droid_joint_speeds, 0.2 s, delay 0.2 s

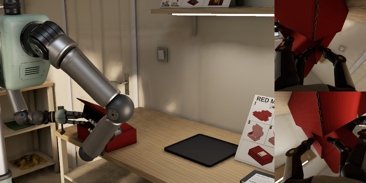R joints 33 45 -117 100 69 4 -41, 432 -90 113, 80 60 -1, -60 79 9, 36, tips 0 -28 145, 23 102 129, 0 26 147, -23 101 131. L joints 33 52 -117 99 69 10 -34, 437 152 117, 80 -60 1, 60 79 -10, 0, tips 0 6 144, 23 -77 146, 0 -9 147, -23 -84 143. Torso joints 922. Base. Camera -541 -1432 685, 63 74 -24, 76 -65 -3

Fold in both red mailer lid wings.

[-0.22, 0.14, 0.16, 0.27, -0.07, 0.09, -0.27, 0.73, 0.000, 0.000, 0.000, 0.000, 0.000, 0.000, 0.000, 0.000, 0.000, 0.000, 0.000, 0.000, 0.00, 0.00, 0.00, 0.00, 0.00, 0.00, 0.00, 1.00, 0.000, 0.000, 0.000, 0.000, 0.000, 0.000, 0.000, 0.000, 0.000, 0.000, 0.000, 0.000, -0.001, 0.000, 0.000, 0.00]
